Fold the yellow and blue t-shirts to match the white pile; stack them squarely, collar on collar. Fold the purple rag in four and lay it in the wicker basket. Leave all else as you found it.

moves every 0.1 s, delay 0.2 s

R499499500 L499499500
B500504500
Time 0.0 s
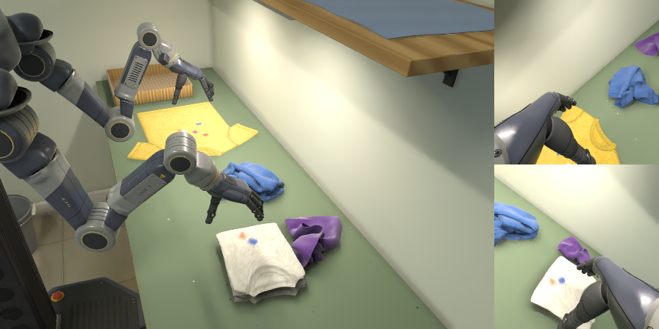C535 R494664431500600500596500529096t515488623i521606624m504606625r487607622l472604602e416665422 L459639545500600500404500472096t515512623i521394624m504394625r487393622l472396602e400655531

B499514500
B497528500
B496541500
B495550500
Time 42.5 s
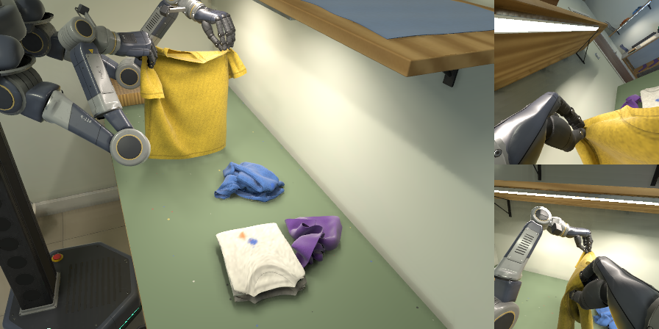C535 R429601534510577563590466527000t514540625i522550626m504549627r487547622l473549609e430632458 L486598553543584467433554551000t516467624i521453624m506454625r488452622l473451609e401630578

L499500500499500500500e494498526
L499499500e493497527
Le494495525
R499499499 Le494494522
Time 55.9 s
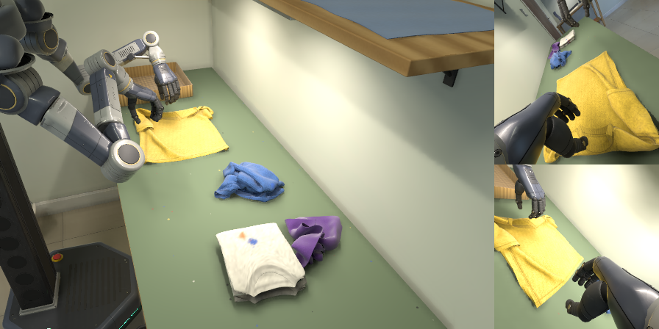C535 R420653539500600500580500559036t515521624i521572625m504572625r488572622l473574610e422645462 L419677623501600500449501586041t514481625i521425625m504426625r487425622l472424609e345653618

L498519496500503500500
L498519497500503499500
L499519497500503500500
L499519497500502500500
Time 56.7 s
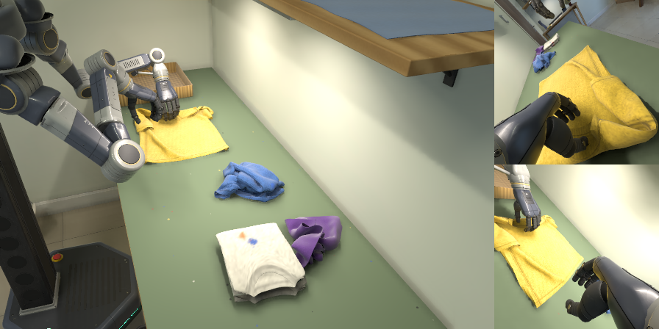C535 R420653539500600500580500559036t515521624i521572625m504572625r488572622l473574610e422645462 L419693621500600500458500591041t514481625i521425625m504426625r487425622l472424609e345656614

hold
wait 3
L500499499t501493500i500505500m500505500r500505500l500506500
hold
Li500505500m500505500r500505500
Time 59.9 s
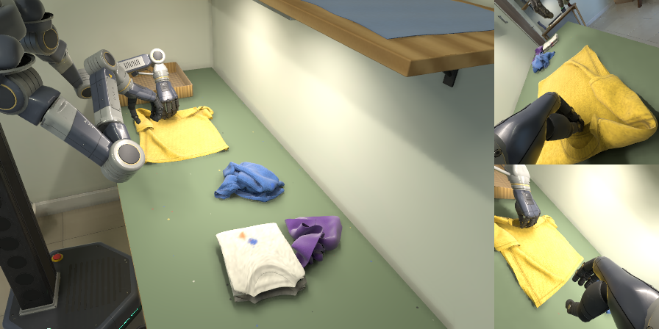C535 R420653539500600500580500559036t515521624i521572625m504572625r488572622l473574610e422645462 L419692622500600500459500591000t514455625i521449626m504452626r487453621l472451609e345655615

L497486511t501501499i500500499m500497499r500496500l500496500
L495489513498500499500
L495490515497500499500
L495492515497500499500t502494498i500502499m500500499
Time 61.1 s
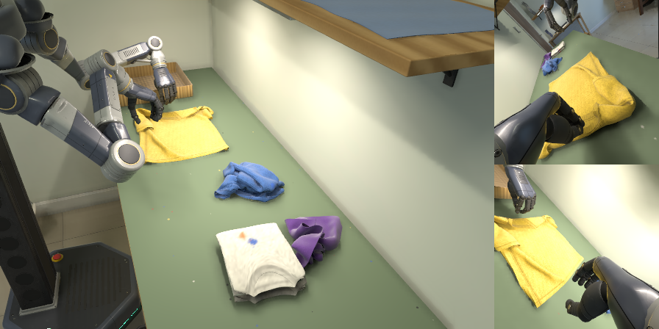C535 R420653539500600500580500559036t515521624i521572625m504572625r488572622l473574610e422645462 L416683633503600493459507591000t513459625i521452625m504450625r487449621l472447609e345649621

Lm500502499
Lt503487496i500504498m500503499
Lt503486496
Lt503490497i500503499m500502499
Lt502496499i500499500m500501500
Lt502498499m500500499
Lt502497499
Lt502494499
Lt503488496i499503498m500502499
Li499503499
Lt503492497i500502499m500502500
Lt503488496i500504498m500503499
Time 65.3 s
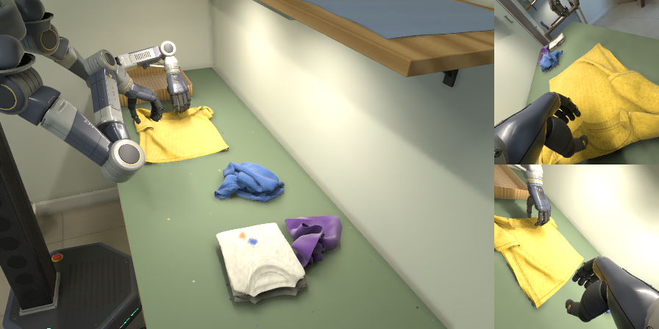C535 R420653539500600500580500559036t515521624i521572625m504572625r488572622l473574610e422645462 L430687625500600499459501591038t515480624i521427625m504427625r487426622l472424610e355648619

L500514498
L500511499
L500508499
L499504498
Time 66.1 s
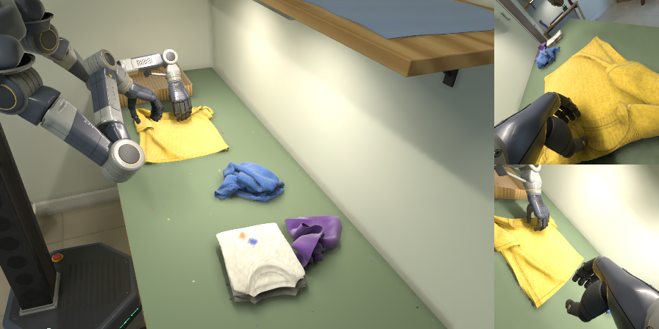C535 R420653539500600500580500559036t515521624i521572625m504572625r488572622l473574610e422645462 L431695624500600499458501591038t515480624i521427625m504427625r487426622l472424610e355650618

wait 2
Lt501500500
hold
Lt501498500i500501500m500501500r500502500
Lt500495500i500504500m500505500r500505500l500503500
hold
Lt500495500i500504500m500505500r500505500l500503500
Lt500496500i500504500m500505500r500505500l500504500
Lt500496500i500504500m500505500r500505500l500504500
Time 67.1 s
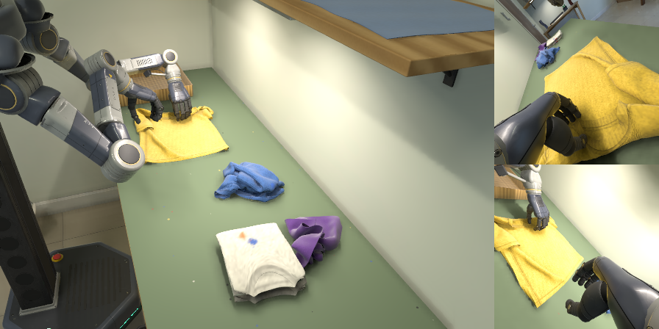C535 R420653539500600500580500559036t515521624i521572625m504572625r488572622l473574610e422645462 L431695624500600499458501591030t515476624i521431625m504432625r487432622l472427610e355650618

Lt500496500i500504500m500505500r500505500l500505500
Lt500495500i500504500m500505500r500505500l500505500
Lt500495500i500504500m500505500r500505500l500506500
Lt500495500i500504500m500505500r500505500l500506500
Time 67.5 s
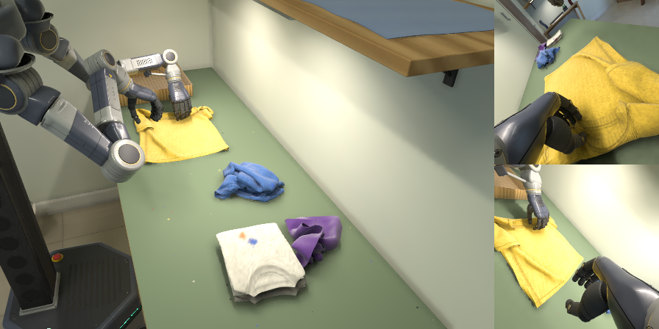C535 R420653539500600500580500559036t515521624i521572625m504572625r488572622l473574610e422645462 L431695624500600499458501591021t515472625i521436625m504438625r487438622l472432610e355650618

Lt500494500i500504500m500505500r500505500l500506500
Lt500494500i500504500m500505500r500505500l500506500
Lt500493499i500505500m500505500r500505500l500507499
Lt500493499i500505500m500505500r500505500l500507499
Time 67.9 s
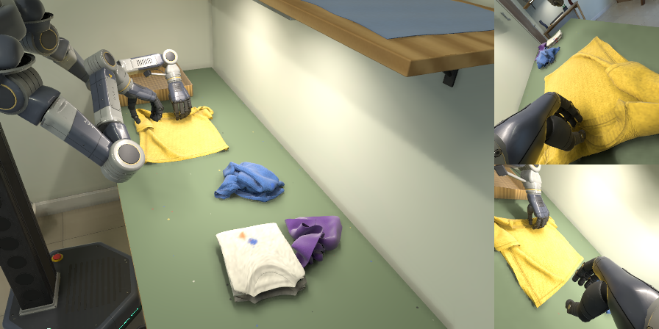C535 R420653539500600500580500559036t515521624i521572625m504572625r488572622l473574610e422645462 L431695624500600499458501591011t515468625i521441625m504444625r487444622l472440610e355650618

Lt500493499i500505500m500505500r500505500l501506500
Li500505500m500506500r500505500l501505500
Lt500494500i500506500m500506500r500504500l501505500
Lt501498500i500507499
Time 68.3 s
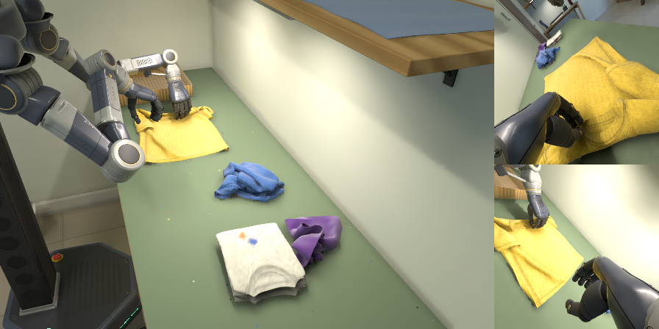C535 R420653539500600500580500559036t515521624i521572625m504572625r488572622l473574610e422645462 L431695624500600499458501591002t514463625i521445626m504448626r487450622l472448609e355650618

Lt501496499m501504498
Lt501486496i499507498m501506497
Lt502478493i498510496m501508496
Lt503473490i498512495m501509495
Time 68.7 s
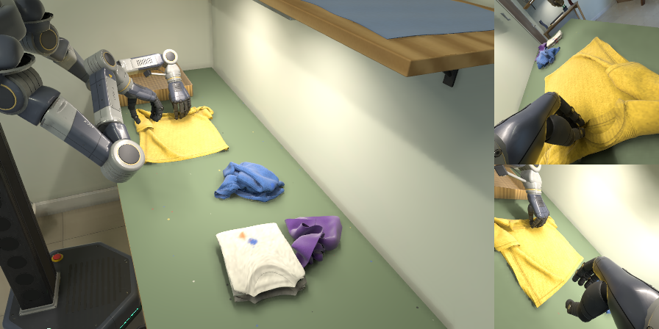C535 R420653539500600500580500559036t515521624i521572625m504572625r488572622l473574610e422645462 L431695624500600499458501591000t514463626i521449626m503450627r487453622l473451609e355650618

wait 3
Lt503474489i499514494m501510495
Lt503473489
Lt504472489i500515494
hold
hold
Lt502472488m501511494
L499497500
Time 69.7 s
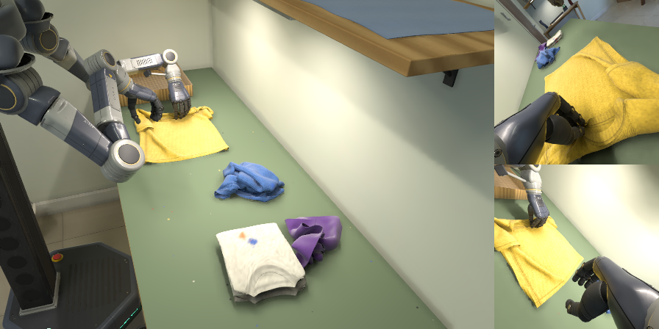C535 R420653539500600500580500559036t515521624i521572625m504572625r488572622l473574610e422645462 L431695624500600499458501591000t516462626i526450626m504449627r487453622l473451609e355650618

L499493501i493512495
L498488503
L497485505i495513494
L497486506i499515494
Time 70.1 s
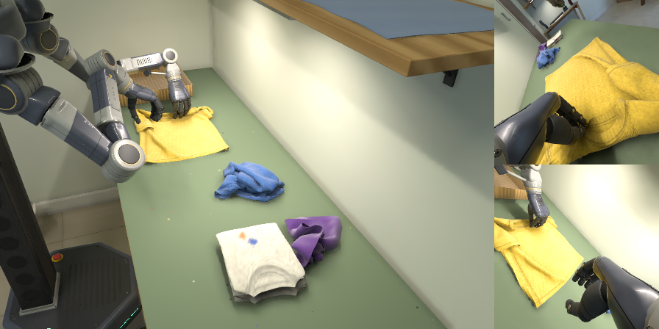C535 R420653539500600500580500559036t515521624i521572625m504572625r488572622l473574610e422645462 L431693625500600499458501591000t515462626i522449626m505449627r487453622l473451609e355649618

L497487507
L497489508498500499500i497514494
L496490510497500499500
L496491511497500499500
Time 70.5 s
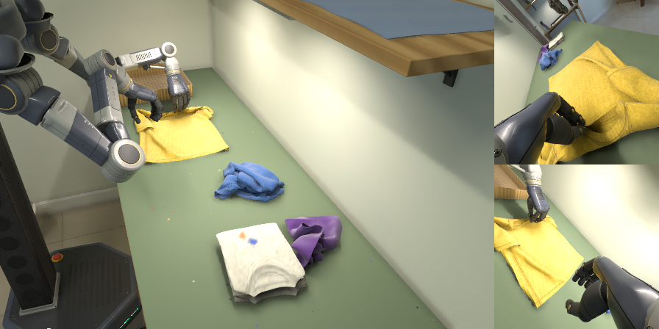C535 R420653539500600500580500559036t515521624i521572625m504572625r488572622l473574610e422645462 L430687628501600499458501591000t515462625i525452625m505449627r487453622l473451609e355647620

L496492512498500499500e500490508
L496493510498500499500
L496495507
L498498503499500499500
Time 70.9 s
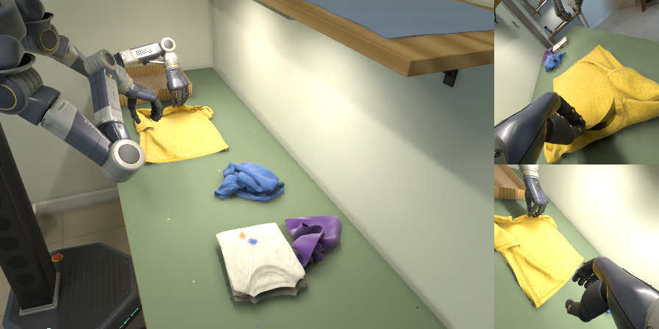C535 R420653539500600500580500559036t515521624i521572625m504572625r488572622l473574610e422645462 L428684633502600495459506591000t514460625i524453625m505449627r487453622l473451609e355643623

L499499501
hold
hold
hold
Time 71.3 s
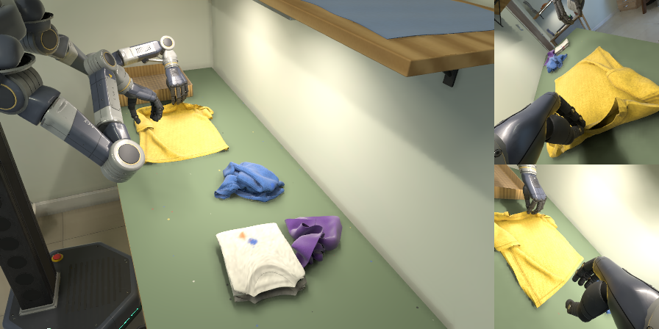C535 R420653539500600500580500559036t515521624i521572625m504572625r488572622l473574610e422645462 L428683635503600493459508591000t514460625i524453625m505449627r487453622l473451609e355643624

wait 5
L498500502
L497501506500499500500
L497503510499499500500
L496505513499499499500
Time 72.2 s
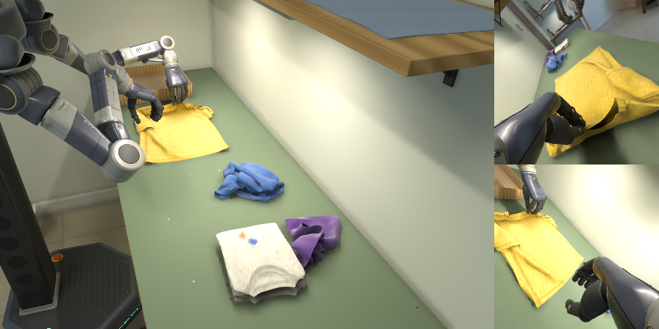C535 R420653539500600500580500559036t515521624i521572625m504572625r488572622l473574610e422645462 L427683636503600493458508591000t514460625i524453625m505449627r487453622l473451609e355642624

L496506514499498499500
L496507513499498499500
L496508512499498499500
L496509511500498500500
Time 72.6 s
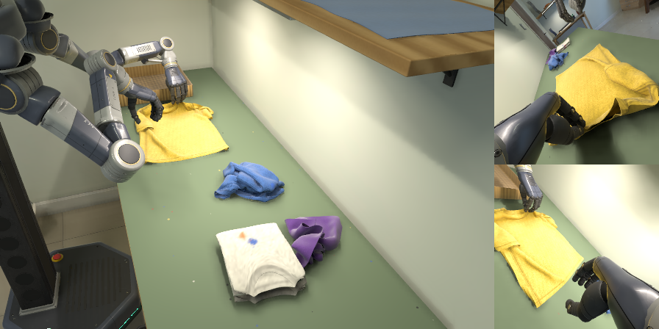C535 R420653539500600500580500559036t515521624i521572625m504572625r488572622l473574610e422645462 L426686642504599491456510589000t514460625i524453625m505449627r487453622l473451609e357640626

L497510510
L497510509501498500500
L497509507
L498506505
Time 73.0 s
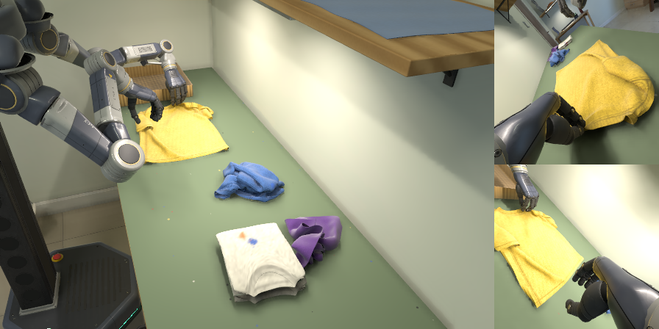C535 R420653539500600500580500559036t515521624i521572625m504572625r488572622l473574610e422645462 L425691647505599490454511588000t514460625i524453625m505449627r487453622l473451609e358638626

L499502502
L499500500
hold
hold
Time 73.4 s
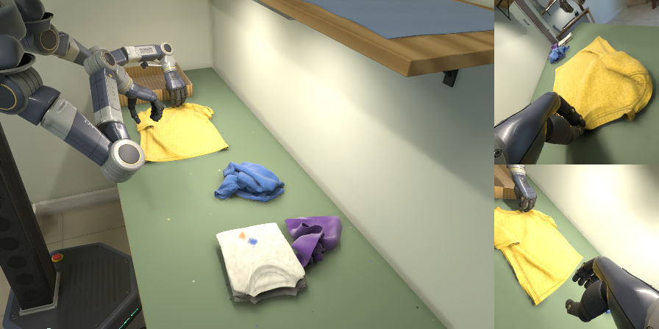C535 R420653539500600500580500559036t515521624i521572625m504572625r488572622l473574610e422645462 L425693650505599491453510588000t514460625i524453625m505449627r487453622l473451609e359637627

hold
Lt503477490i496508496m500509495r500499500l499498500
Lt502491496i497499499m499499497r500492500l499495500
Lt501507499i498486501m499489498r500484500l499483501
Lt502514500i500483501m500486499r500483500l500482501
Lt502516500i499483499m500486499l501487500
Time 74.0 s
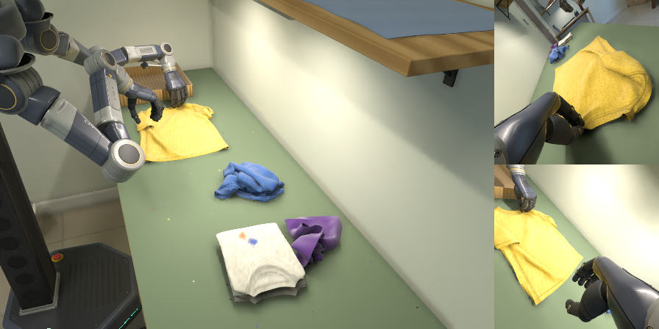C535 R420653539500600500580500559036t515521624i521572625m504572625r488572622l473574610e422645462 L424693650505599491453510588000t513460624i521447625m504445626r487445622l472445609e359637627

Lt501509501i500491500m500493500r500494500l501494499
Lt500503500i500498500m500498500
hold
Lt500499500m500501500l500499500
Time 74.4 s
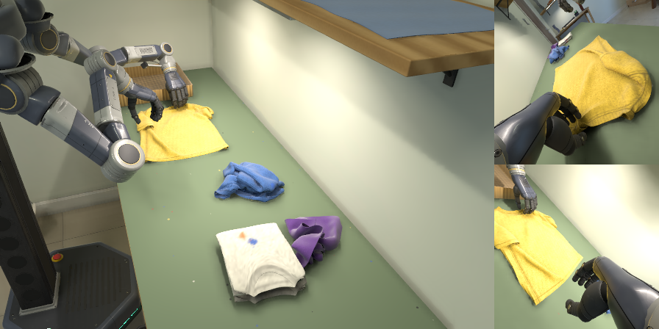C535 R420653539500600500580500559036t515521624i521572625m504572625r488572622l473574610e422645462 L425694650505599491453510588027t515474624i521432626m504432625r487433622l472431609e359637627

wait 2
L499495501500499500500
L498490504
L499485506500498500500
L500482506500496500500
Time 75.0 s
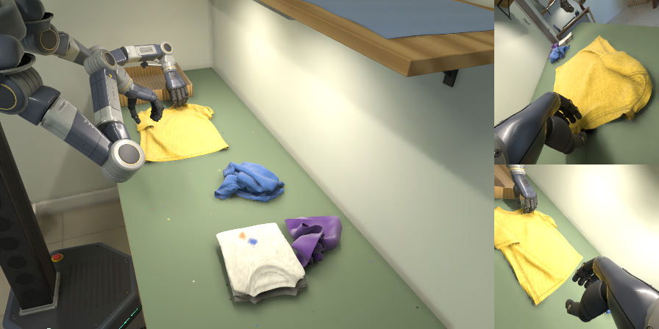C535 R420653539500600500580500559036t515521624i521572625m504572625r488572622l473574610e422645462 L424692651505599491452510587025t515473624i521433626m504433625r487433622l472431609e359636627

L502480503500493500500
L504480499501489500500
L506480496501486501500
L509480494501484501500
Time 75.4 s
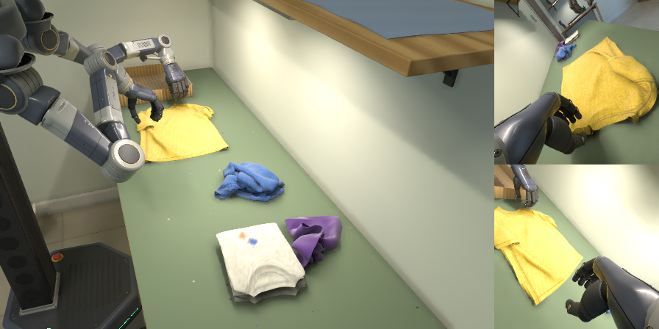C535 R420653539500600500580500559036t515521624i521572625m504572625r488572622l473574610e422645462 L426684653506600492443510581025t515473624i521433626m504433625r487433622l472431609e356637628

L512481491501484501500e491508497
L515481489501484501500e493507497
L517480486501483501500
L518481484501484501500
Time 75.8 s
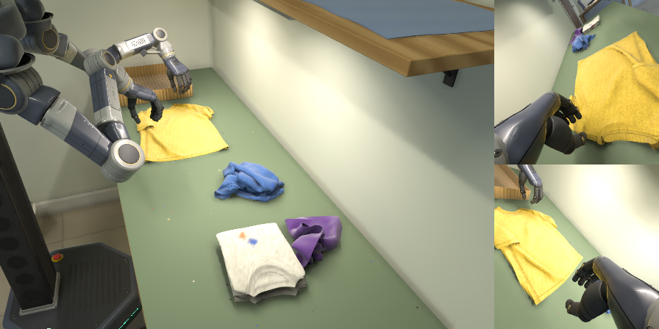C535 R420653539500600500580500559036t515521624i521572625m504572625r488572622l473574610e422645462 L431675650505600495424507565025t515473624i521433626m504433625r487433622l472431609e352641627

L516485485501487500500
L512490487500491500500
L506494493500495500500
L502497497
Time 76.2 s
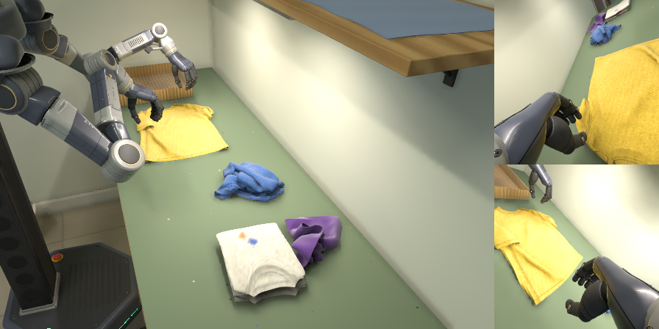C535 R420653539500600500580500559036t515521624i521572625m504572625r488572622l473574610e422645462 L438669644505600497413506549025t515473624i521433626m504433625r487433622l472431609e352644624

hold
L499499499
R499500500 L500499499t500504500i500496500m500496500r500496500l500496500
R497502508500498500500 L503499498500499500500t500508500i500493500m500493500r500492500l500492500
R494504518500497500500 L506500497500497501500t500507500m500493500l500493500
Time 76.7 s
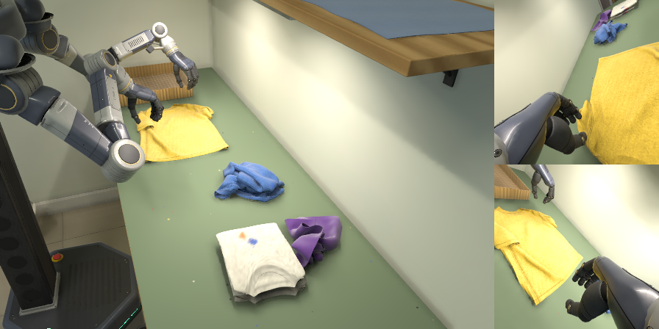C535 R420653539500600500580500559036t515521624i521572625m504572625r488572622l473574610e422645462 L439668643505600497412506547025t515473624i521433626m504433625r487433622l472431609e352644624

R491506529500497500500 L510501496501495501500
R489509537500496500500e503494528 L514502495501493501500
R488512540501495500500e502494528 L516504494501493501500
R489514539501495500500e499496527 L516505494501493501500
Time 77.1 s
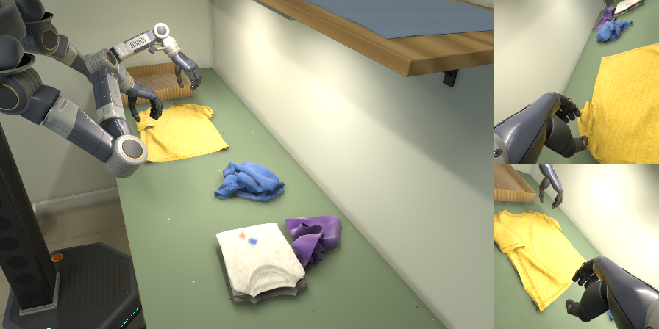C535 R418656549500600499578501563036t515521624i521572625m504572625r488572622l473574610e423643472 L443669642504600498409504542040t515480624i521426626m504426625r487425622l472423609e355644623

R489515538501495500500e497497526 L516506494501492501500
R490515538501495499500 L516506495501492501500
R490516538501495499500 L516507495501493501500
R490518537501495500500 L516507496501493501500
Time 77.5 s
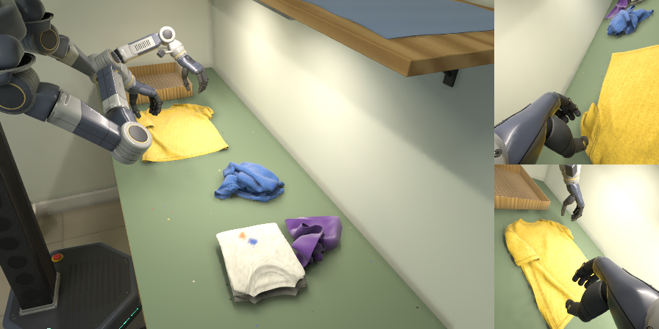C535 R413662567500600499573501569036t515521624i521572625m504572625r488572622l473574610e422642484 L450672640502600499405502531040t515481624i521426626m504425625r487425622l472423609e359644622

R491519536501495500500 L516508496500492501500
R492520535501495500500e493496521 L516509496500491500500
R493523534501496500500e492496521 L517511496501491500500
R493525532501496500500 L516513497501491500500
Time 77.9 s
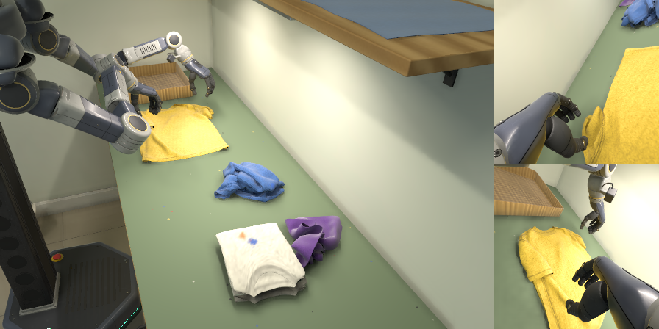C535 R409671584500600499567501574036t515521624i521572625m504572625r488572622l473574610e419640495 L457676639500600499402500520040t515481624i521426626m504425625r487425622l472423609e363643620

R495521525501496500500 L513511498500493499500
R497514517 L509508498500495499500
R498507508501499499500 L504503498
R499501502 L500500498
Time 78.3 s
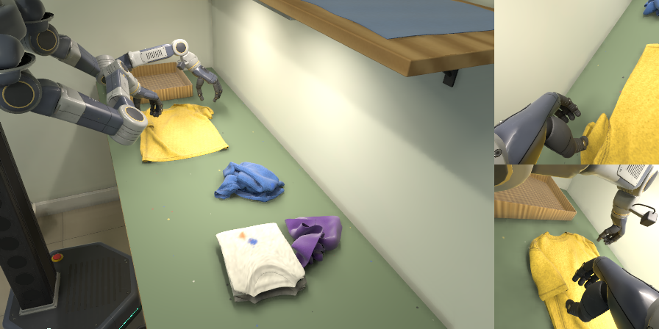C535 R407681597500600499563501578036t515521624i521572625m504572625r488572622l473574610e415640503 L464682638500600499400500508040t515481624i521426626m504425625r487425622l472423609e367643618

R500499499501500500500
hold
R500500499 L499500499t500495500i500505500m500504500r500505500l500504500
R500503500500502500500 L500503499500498500500t500494500i500506500m500505500l500505500
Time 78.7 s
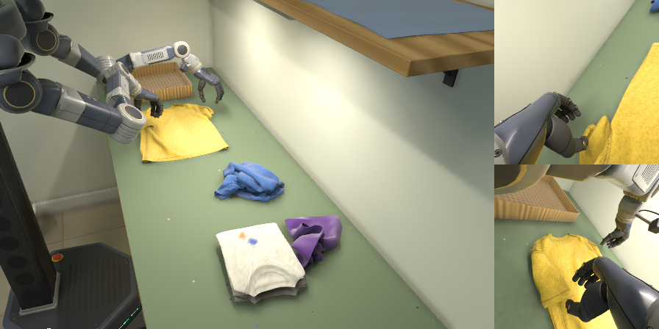C535 R407682599500600500562500578036t515521624i521572625m504572625r488572622l473574610e414640503 L465682638500600500400500506040t515481624i521426626m504425625r487425622l472423609e367643618

R500507501500505500500 L501508499500496500500t500494500i500506500m500505500r500505500l500505500
R501511503500508500500 L502513498500495500500t500499500i500501500m500502500r500504500l500504500
R502514504500510500500 L502517498500493500500t500494499i500504499m500501500
R501516504501511500500 L502518498501493500500t500498500i500501500m500502500
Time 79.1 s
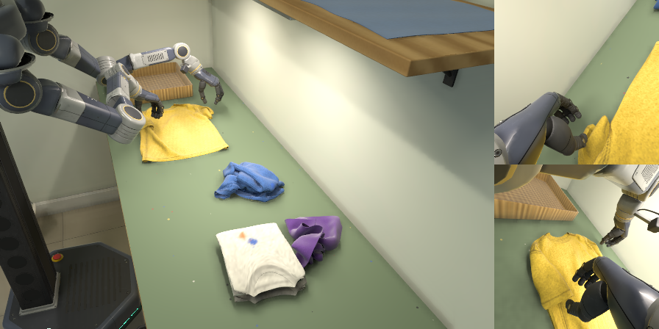C535 R407685599500600500566500575036t515521624i521572625m504572625r488572622l473574610e413641505 L465685638500600499400500502029t515475624i521432626m504430625r487430622l472428609e367645616

R502515503501511500500 L502517498501493500500t500494499i500504499
R502512502500509500500 L502514499500494500500t500501500i500499500m500502500
R501508502500506499500 L501510499500496500500e501500500
R500504501500503499500 Lt500503501
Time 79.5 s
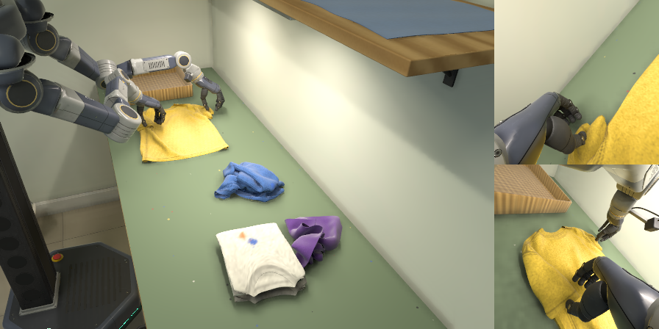C535 R408692602500600500578500563036t515521624i521572625m504572625r488572622l473574610e408642508 L467693638500600500400500492022t515471624i521435625m504432625r487432622l472430609e367647614

R500500499 L499500499t500503501
hold
hold
Lt499503501
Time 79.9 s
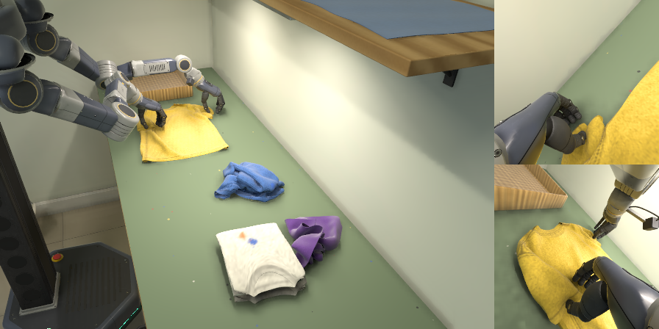C535 R408693602500600500580500560036t515521624i521572625m504572625r488572622l473574610e408642509 L467695638500600500401500489024t515472624i521433625m504433625r487432622l472430609e367647614

Rt500503500i500496500m500496500r500495500l500497500 Lt500498500i500503500m500504500r500505500l500504500
Rt500504500i500495500m500495500l500496500 Lt500496500i500504500m500505500l500505500
Rt500504500m500495500r500495500 Lt500496500i500504500m500505500r500506500l500505500
Rt500504500i500495500m500495500r500495500l500495500 Lt500496500i500504500m500505500r500506500l500505500
Rt500503500i500495500m500495500r500495500l500495500 Lt500496500i500504500m500505500r500506500l500505500
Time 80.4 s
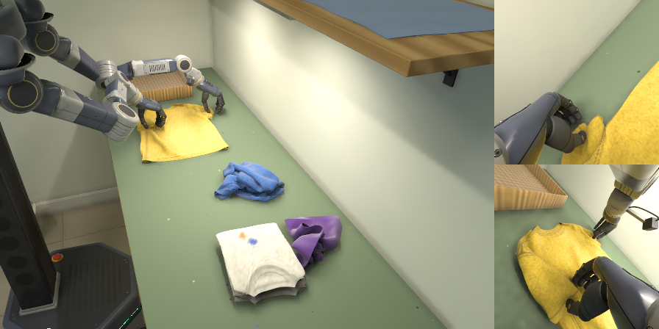C535 R408693602501600500580500560029t515524624i521568625m504568625r488568622l473571610e408642509 L467695638500600500401500489018t515470624i521436625m504437625r487437622l472434609e367647614

Rt500503500i500495500m500495500r500495500l500495500 Lt500496500i500504500m500505500r500506500l500505500
Rt500504500i500495500m500495500r500495500l500494500 Lt500495500i500504500m500505500r500506500l501505500
Ri500495500m500495500r500495500l500494500 Lt500494500i500504500m500505500r500506500l501505500
Rt500504500i500495500m500495500r500494500l500494500 Lt500494500i500505500m500505500r500506500l500505500
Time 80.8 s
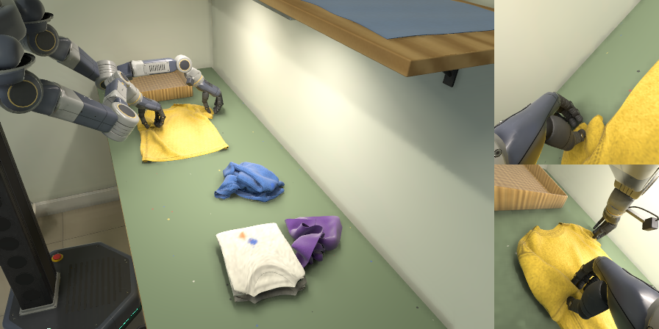C535 R408693602500600500580500560020t515528624i521562625m504562625r488562622l472566610e408642509 L467695638500600500401500489010t515467625i521441625m504443625r487444622l472440609e367647614

Rt500504500i500495500m500495500r500494500l500494500 Lt500493499i500505500m500505500r500506500l500505500
Rt500504500i500495500m500495500r500494500l500494500 Lt500492499i500505500m500505500l500505500
Rt500504500i500494500m500495500r500494500l500494500 Lt500492499i500505500m500505500l500505500
Rt500505500i500494500m500495500r500494500l500494500 Lt500493499i500505499l500504500
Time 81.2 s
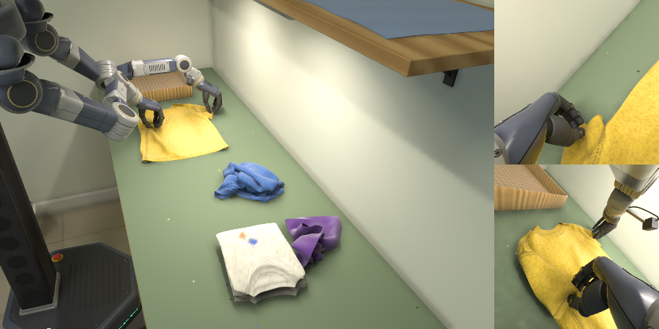C535 R408693602500600500580500560009t515532624i521557626m504556625r488555622l472558610e408642509 L467695638500600500401500489000t515463625i521446625m504449626r487451622l472446609e367647614

Rt500505500i500494499m500494500r500494500l500494499 Lt500496499i500503499m500502499
Rt500506500i500493498m500494500 L500501499t501487496i499506498m501505498
Rt500507499 Lt502478491i499509496m501507496
Rt500505499i499497499m500498499 Lt503473489i498512495m501508496
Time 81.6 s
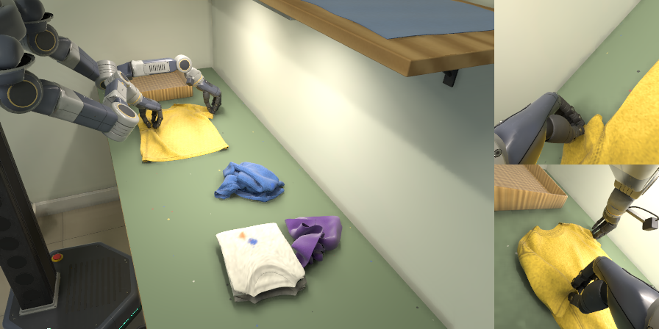C535 R408693602501600500580500560001t515535625i522552626m504550626r487548622l472550609e408642509 L467695638500600500401500489000t515461626i521450625m504451626r487453622l472451609e367647614

Rt501513496i498493497m501496497
Rt502521492i498488495m501494496
Rt503527489i498484494m501492496
hold
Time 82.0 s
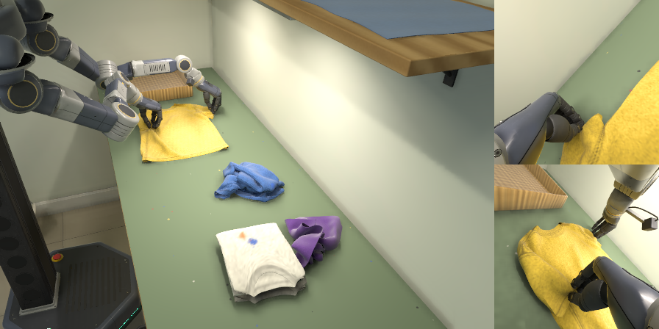C535 R409693602500600499580500560000t515536625i521552626m504548626r487547622l472549609e408642509 L467695638500600500401500489000t513453623i520449626m504453625r487453622l472451609e367647614

hold
hold
R498495499500499500500e503496500 L500496499500499499500
R496490499500498500500e504495500 L500492499500499498500
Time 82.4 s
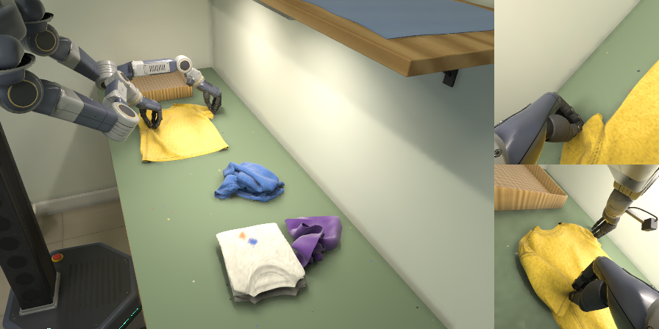C535 R408693602500600500580500560000t514537625i518552626m504547626r487547622l472549609e408642509 L467695638500600500401500489000t513454623i520448626m504453626r487453622l472451609e367647614

R494485499500496500500e504495500 L500489501501500497500
R491482499500495500500 L500487502501500497500
R490481499500494500500 L501487502500500497500
R488483499500494500500 L501489502500500496500
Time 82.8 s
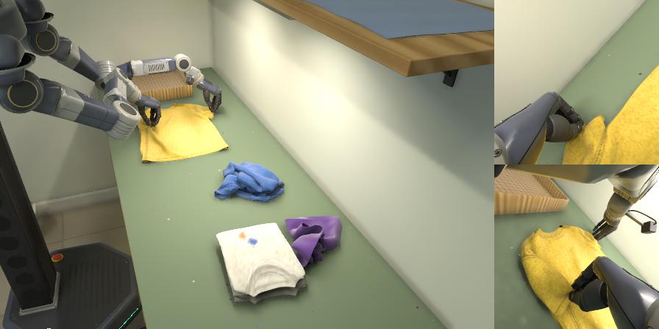C535 R407688602500600499577500564000t514537625i518552626m504547626r487547622l472549609e409640509 L468692638503600500401503489000t513454623i520448626m504453626r487453622l472451609e366647615

R486485500500494500500 L502490502501500496500
R484486501500494500500 L502490503501500496500t502503501i501502499m500497500r500496500l500496500
R483487501500494500500 L503491504501500496500
R482488501500494500500 L503492504500500497500t501501501i501503499
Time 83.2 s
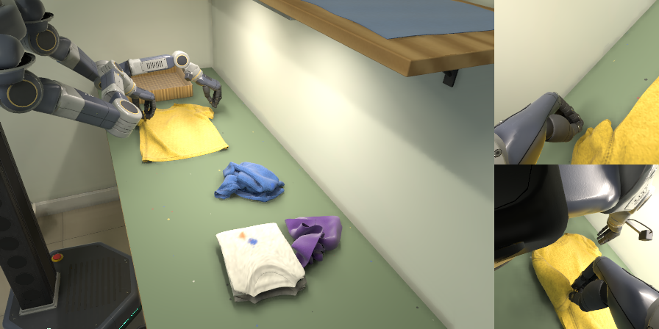C535 R401681603501600500571500570000t514537625i518552626m504547626r487547622l472549609e410638510 L469688640508600501401508488000t513454623i520448626m504453626r487453622l472451609e365647615

R484491501500496501500 L502494503500500497500t502490496i500509497m500501498
R488494500500497501500 L501496502t502488495i499510496m500502498
R493497499 L500498501500500499500t502492497i499509497
Lt502489496i498511496
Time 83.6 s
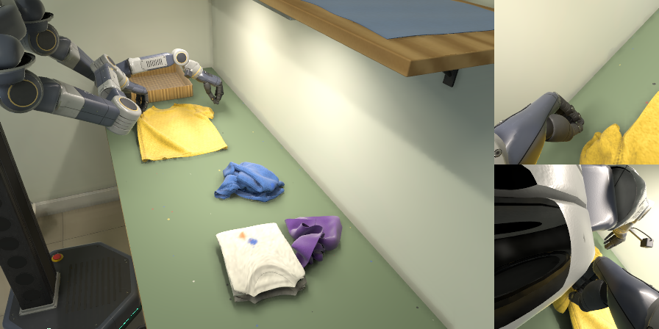C535 R394677604500600499566501576000t514537625i518552626m504547626r487547622l472549609e409637512 L470685642513599501402513489000t514453624i522447626m504451625r487449622l472447609e365647615

Lt502488495m501503499
R500499499 Lt502491497i499509497m501502499
Lt502493497
Lt502494498i499508497m500502499
